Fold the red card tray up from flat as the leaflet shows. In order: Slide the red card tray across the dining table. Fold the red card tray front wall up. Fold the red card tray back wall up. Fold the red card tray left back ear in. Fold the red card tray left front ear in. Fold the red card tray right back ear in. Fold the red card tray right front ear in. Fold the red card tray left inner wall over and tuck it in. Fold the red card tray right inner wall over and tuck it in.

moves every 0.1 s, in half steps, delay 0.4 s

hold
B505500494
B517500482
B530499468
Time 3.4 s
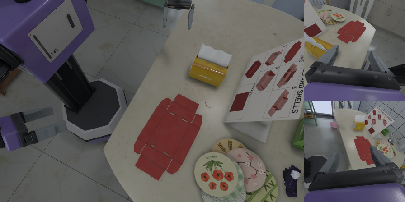C565 R433627295573546551568458441094e320639285 L527646402491550414400499510094e467626502

R507504493 L507504493 B535499462
B528499470
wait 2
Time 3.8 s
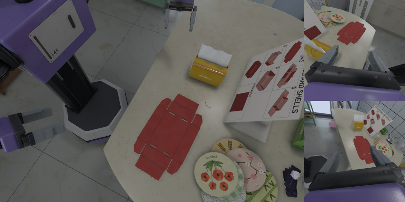C565 R433626292574545549566457439094e320639285 L529645396489550414401500513094e471626499

hold
hold
hold
hold
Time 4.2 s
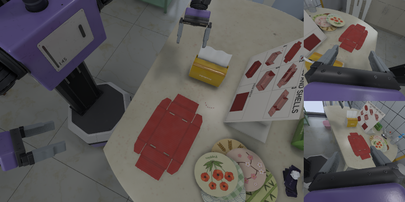C565 R435628282577546544562458434094e321639285 L539646380482551416402499520094e489626486

hold
hold
hold
hold
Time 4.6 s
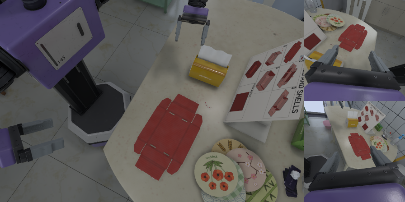C565 R435627283577546544562458434094e321639285 L538646381483550415402499519094e488626487

hold
hold
hold
L501498498
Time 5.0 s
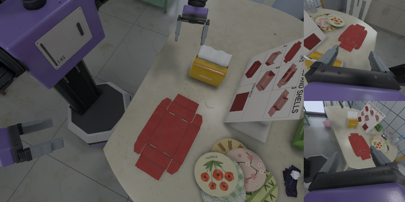C565 R434627284577546544562458434094e321639285 L538646381483550415402499519094e488626487

L502490489496500499500
L503478478488500497500
L504462462480500494500
L508444445471500490500
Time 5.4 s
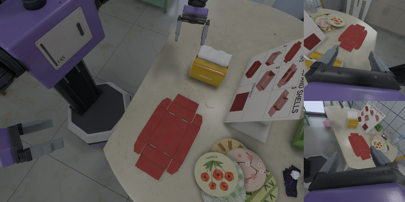C565 R434627284577546544562458434094e321639285 L538646381483550415402499519094e488626487

L512428428463496490500
L519416414457492488500
L526408404453486488500
L536406396451480487500
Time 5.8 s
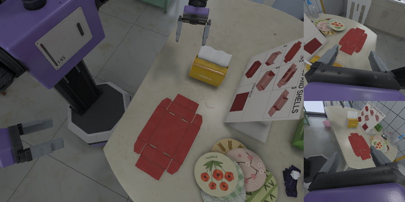C565 R434627284577546544562458434094e321639285 L538642378484545412402502520094e489625486

Re499500502 L543412392453472488500e548464457
L553426391459464489500e553472449
L560448389468456493500
L563476388478450497500
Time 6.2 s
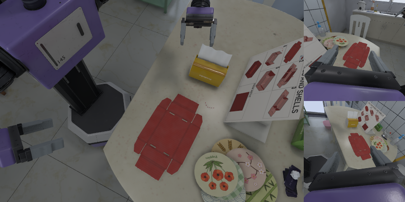C565 R434627284577546544562458434094e321639285 L541629364489525404402513514094e494621483

L558514395495448504500
L548554402509448511500e554506426
L530588412527454518500e551514424
L505620421540462522500e547522419
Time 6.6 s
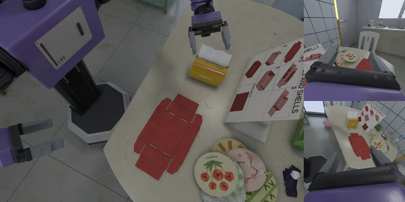C565 R434627284577546544562458434094e321639285 L550617347508504400402519493094e502615476

L475646433554472527500e543530421
L445662446564484531500e534536424
L419662460567496533500e529538428
L398652473566508534500e523538433
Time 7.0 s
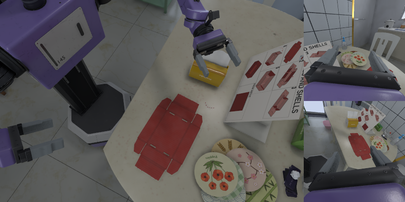C565 R434627284577546544562458434094e321639285 L557625332534510406407515468094e511615464

L386634484560516533500e517542439
L385612493554522531500e512538446
L392592500546524528500e508534455
L408568504535522523500e505528467
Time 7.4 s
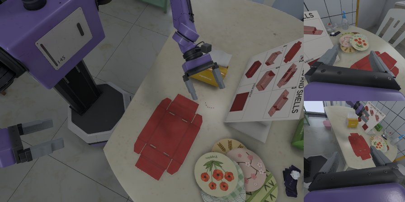C565 R434627284577546544562458434094e321639285 L549649323538544419408512464094e517620452

L429546505525518517500e503518473
L456526504516512513500e502512487
L477512502
L492504502
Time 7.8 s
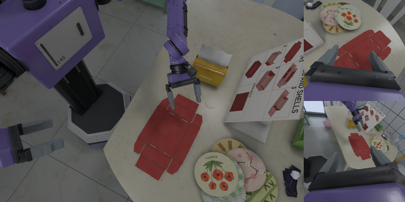C565 R434627284577546544562458434094e321639285 L532667322520571432403505477094e519626443

hold
hold
hold
R502498501
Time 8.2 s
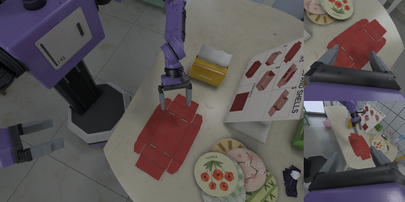C565 R434627284577546544562458434094e321639285 L525671322510578438401500483094e519628440

R505492503501498496500
R513482506501494491500e501486491
R519470511503490485500e503476485
R530458513506488477500e504464479
R540446515507488471500e512458472
R552432513511488466500e511452466
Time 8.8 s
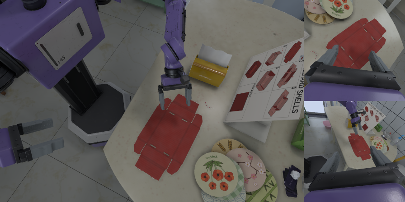C565 R435626284578545544562457435094e321639285 L524672322510578438401500483094e519628440

R561422509512490460500e519446460
R573414503514494454500e531444453
R588410491516502451500e536444450
R601412478519510450500e551446442
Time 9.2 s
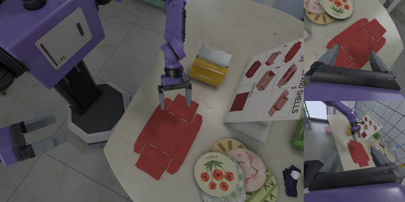C565 R440620286579534551561452437094e322634282 L524672322510578438401500483094e519628440

R614422463521520454500e561450437
R627440447523530462500e577462436
R638466434523540472500e585472437
R645502424523548484500e595482441
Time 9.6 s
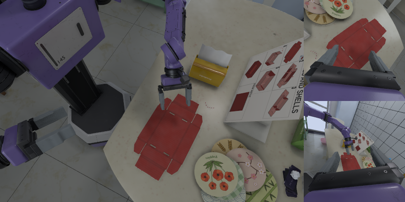C565 R451606286583511555550443435094e326626275 L524671322510578438401500483094e519628440

R650544420522554500500e603496444 Le498502499
R648590426518554519500
R641636440518550538500e611532456 Le500498500
R624678465517540554500e609552467
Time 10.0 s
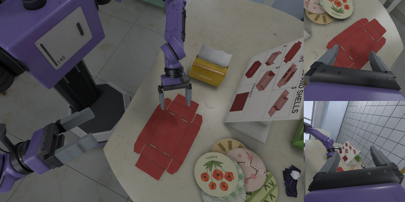C565 R471597279590487542528443423094e337619265 L524672322510578438401500483094e519628440

R604706495515528568500e609568477
R584710529517514576500e605574486
R562692548518506577500e602572496
R541662554517504572500e594564503
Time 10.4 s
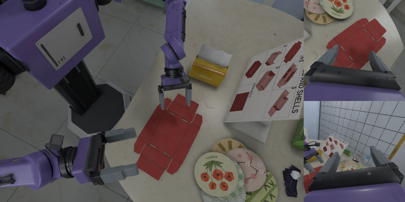C565 R494610268599493515510453412094e354619256 L525672322510578438401500483094e519628440

R523634552516502566500e581558508
R507614550515502563500e576550512
R496598553516498559500e565544514
R489586555515496553500e557542516 L500500500
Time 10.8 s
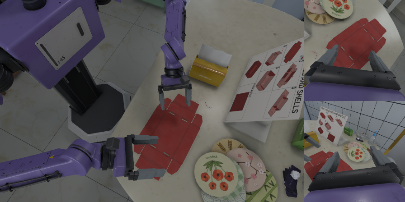C565 R508642271595530507517466407094e371629253 L525672322510578438401500483094e519628440

R485572555515494546500e549536516
R482558553514494541500e542532516
R482546545514494533500e536526514
R483534539511494527500e527522513
